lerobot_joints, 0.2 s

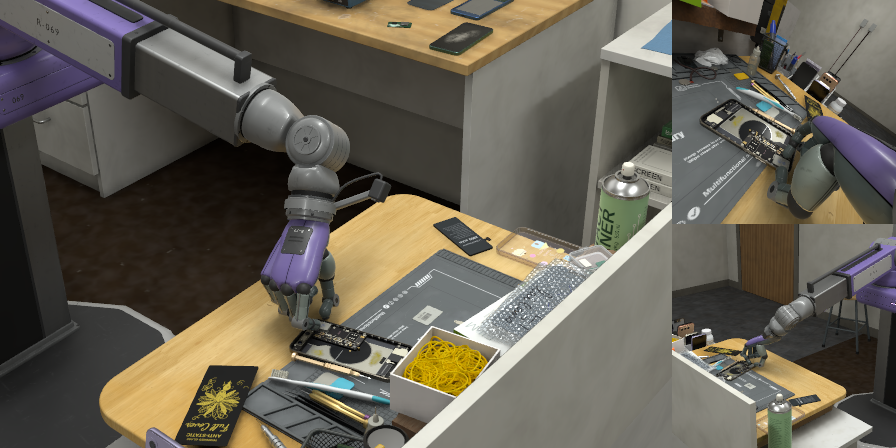R joints -4 79 162 142 67 -84, 757 -51 5, 19 4 -98, 22 -97 0, 0, tips 18 33 104, 20 61 104, 7 32 73, -8 30 66, -17 31 58. Torso joints 579. Camera 1519 -890 872, -55 64 -53, 77 64 -3
{"j1.pos": -4.1, "j2.pos": 79.3, "j3.pos": 162.2, "j4.pos": 141.6, "j5.pos": 67.4, "j6.pos": -83.7, "grip.pos": 0, "thumb_x.pos": 18.2, "thumb_y.pos": 32.5, "thumb_z.pos": 104.1, "index_x.pos": 19.6, "index_y.pos": 61.3, "index_z.pos": 104.3, "middle_x.pos": 6.8, "middle_y.pos": 32.3, "middle_z.pos": 73.1, "ring_x.pos": -7.5, "ring_y.pos": 29.6, "ring_z.pos": 66.4, "little_x.pos": -17.3, "little_y.pos": 31.1, "little_z.pos": 58.4, "t1.pos": 578.8}

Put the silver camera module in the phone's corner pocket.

{"j1.pos": -4.4, "j2.pos": 79.8, "j3.pos": 162.8, "j4.pos": 140.9, "j5.pos": 68.4, "j6.pos": -83.8, "grip.pos": 0, "thumb_x.pos": 18.1, "thumb_y.pos": 32.7, "thumb_z.pos": 104.5, "index_x.pos": 19.7, "index_y.pos": 60.6, "index_z.pos": 104.3, "middle_x.pos": 6.7, "middle_y.pos": 32.7, "middle_z.pos": 75.0, "ring_x.pos": -8.1, "ring_y.pos": 29.7, "ring_z.pos": 67.8, "little_x.pos": -17.2, "little_y.pos": 31.1, "little_z.pos": 59.9, "t1.pos": 578.8}
